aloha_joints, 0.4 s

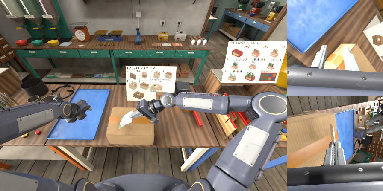R joints 28 48 61 111 -24 29 -140, 417 58 1072, 3 79 -61, 3 61 79, 0. L joints 29 3 15 123 -25 17 46, 451 319 1065, 57 -1 -82, 58 -70 41, 35. Torso joints 577. Base. Head 0 45. Camera 54 0 1594, 71 0 -71, 0 -100 0
[0.514, 0.056, 0.256, 2.142, -0.445, 0.296, 0.796, 0.32, 0.481, 0.835, 1.073, 1.944, -0.415, 0.499, -2.442, 0.00, 0.577, 0.000, 0.000, 0.000, 0.000, 0.785]

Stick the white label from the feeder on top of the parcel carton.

[0.514, 0.056, 0.256, 2.142, -0.445, 0.296, 0.796, 0.32, 0.492, 0.915, 0.997, 1.975, -0.480, 0.419, -2.479, 0.00, 0.577, 0.000, 0.000, 0.000, -0.001, 0.785]
